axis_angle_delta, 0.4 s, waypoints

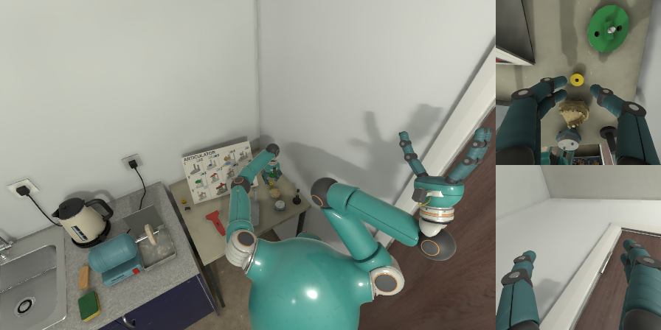R 129 -207 1682, 63 14 77, -56 -61 56, 126, tips 0 -75 146, 12 74 147, -12 74 147. L 619 208 895, -5 0 -100, 49 -87 -2, 34, tips 0 26 146, 12 -25 147, -12 -25 147. Base. Camera -357 82 2045, 67 18 -72, 21 -98 -5

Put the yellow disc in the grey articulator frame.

right position: 0.0 0.0 0.0; index: 0.0 0.0 0.0; middle: 0.0 0.0 0.0
left position: 0.2 0.3 -3.4; rotation: 0.03 -1.00 -0.01 0.2; gripper: 3.4; thumb: 0.0 0.0 0.0; index: 0.0 0.0 0.0; middle: 0.0 0.0 0.0
base: 0.0 0.0 0.0
